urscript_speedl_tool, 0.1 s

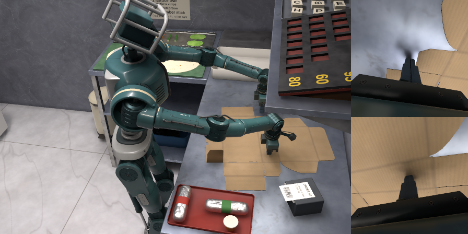R 346 1234 1260, 1 98 17, -6 17 -98, 0. L 363 1225 1552, -1 100 3, -12 3 -99, 0. Base. Camera 2128, -4 62 78, 100 6 0

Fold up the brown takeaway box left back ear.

speedl(in_tool([0.001, 0.000, 0.007, 0.00, 0.00, 0.00]), a=5) # right
rq_move(254) # right
speedl(in_tool([-0.002, 0.000, 0.059, 0.00, 0.00, 0.00]), a=5) # left
rq_move(243) # left
set_base([0.000, 0.000, 0.00])
